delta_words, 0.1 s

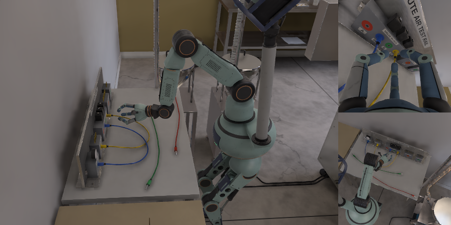R -231 901 1288, -93 29 21, 7 -44 90, 30, tips 0 -23 147, 20 11 147, -20 12 146. Base. Camera 1856, 1 57 82, 100 -2 0

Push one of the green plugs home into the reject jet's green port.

R right 28 down 1 away 25 tipnear 2 cw 9 tipright 2 close 1t500500500i500500500m500500500 B500500500
